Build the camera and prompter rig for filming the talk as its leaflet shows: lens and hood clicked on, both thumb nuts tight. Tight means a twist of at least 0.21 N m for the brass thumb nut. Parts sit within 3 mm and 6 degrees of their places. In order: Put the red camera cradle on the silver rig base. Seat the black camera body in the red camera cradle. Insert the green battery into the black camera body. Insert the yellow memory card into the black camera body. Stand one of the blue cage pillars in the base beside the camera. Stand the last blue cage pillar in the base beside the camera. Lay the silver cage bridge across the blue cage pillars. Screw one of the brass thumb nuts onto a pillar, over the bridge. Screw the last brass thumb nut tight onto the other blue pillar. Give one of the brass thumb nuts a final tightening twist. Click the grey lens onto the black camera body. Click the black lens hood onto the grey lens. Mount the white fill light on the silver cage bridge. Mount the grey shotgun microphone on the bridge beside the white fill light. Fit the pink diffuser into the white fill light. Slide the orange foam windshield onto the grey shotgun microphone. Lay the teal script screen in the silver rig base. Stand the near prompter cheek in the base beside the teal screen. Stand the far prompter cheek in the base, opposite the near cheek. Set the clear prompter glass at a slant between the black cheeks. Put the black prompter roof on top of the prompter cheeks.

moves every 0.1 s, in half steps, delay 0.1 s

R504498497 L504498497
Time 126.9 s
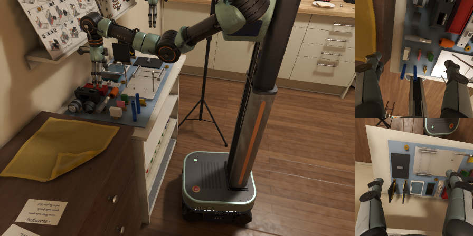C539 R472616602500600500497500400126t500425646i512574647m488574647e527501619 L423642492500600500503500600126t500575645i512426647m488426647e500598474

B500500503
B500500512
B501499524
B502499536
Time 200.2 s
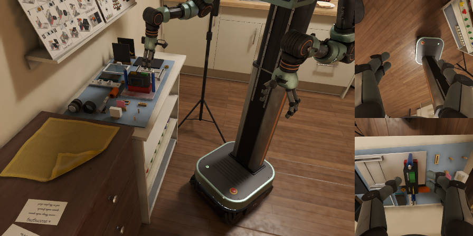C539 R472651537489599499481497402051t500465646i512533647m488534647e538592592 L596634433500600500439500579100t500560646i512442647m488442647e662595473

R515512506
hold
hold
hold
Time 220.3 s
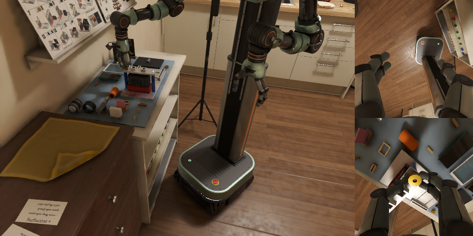C539 R437656544499600502455498589019t500482645i512518646m488517646e498593595 L573634448500600500434500575100t500560646i512442647m488442647e635595493

R500502500498618499500
R499502502501620498500
R499502502501612498500
R499502502500572500500
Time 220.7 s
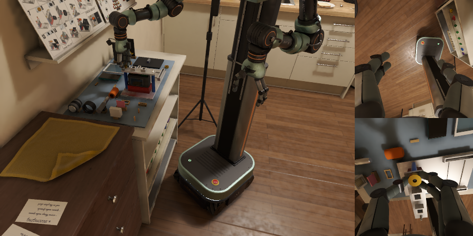C539 R437656544501600501537498593019t500482645i512518646m488517646e497593595 L573634448500600500434500575100t500560646i512442647m488442647e635595493

R501502503500530500500
hold
R502502501
Rt500507498i500494498m500496499
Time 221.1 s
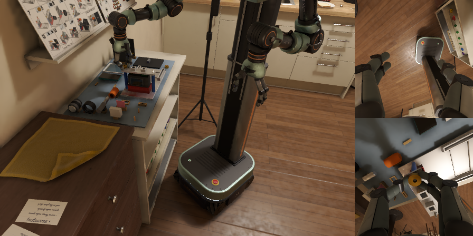C539 R437656544501600501557498582019t500482645i512518646m488517646e497592595 L573634448500600500434500575100t500560646i512442647m488442647e635595493

Rt500502499i500498499m500499499
R502500501t500499500i500501500m500501500
R502498501t500498500i500502500m500502500
R502494501500496500500t500498500i500502500m500502500
R502480501499476502500m500502500
R502470501496450503500t500499500
R504476500497418501500
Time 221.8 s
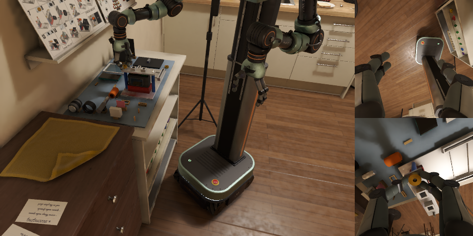C539 R437655544501600501551499586024t500479645i512521646m488520646e497592595 L573634448500600500434500575100t500560646i512442647m488442647e635595493

R506490501499396502500t500499500
R504496500500386500500t500499500m500501500
R503498502500382500500t500499500
R502498501500380500500t500499500
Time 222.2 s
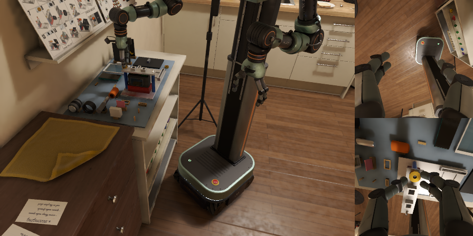C539 R437652544500600500484500599025t500478645i512521646m488520646e496591597 L573633448500600500434500575100t500560646i512442647m488442647e635595493

R503498502500382500500
R503498502500382500500
R503498502500384500500
R503498502500384500500
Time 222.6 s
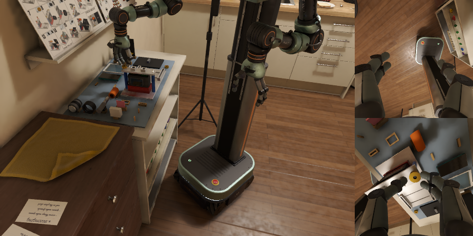C539 R437652544500600500409500541027t500477645i512521646m488521646e496591598 L573634448500600500434500575100t500560646i512442647m488442647e635595493

R503498504500384500500
R501500503500382500500
R501500503500382500500
R502498501500384500500
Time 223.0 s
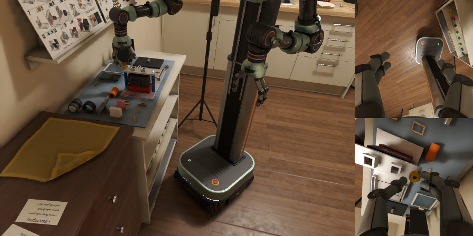C539 R437652545500600500406500467027t500477645i512521646m488521646e496591598 L573634448500600500434500575100t500560646i512442647m488442647e635595493

R502498501500382500500
R500498500500382500500
R499498502500384500500
R499498502500382500500
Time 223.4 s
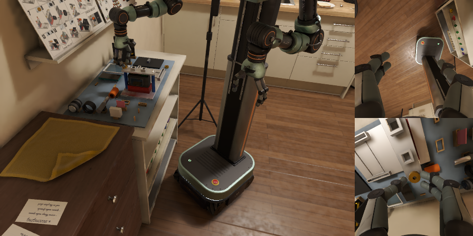C539 R437652545500600500463500407027t500477645i512521646m488521646e496591598 L573634448500600500434500575100t500560646i512442647m488442647e635595493

R500498500500382500500
R501498498500382500500
R501498498500384500500
R501498498500384500500
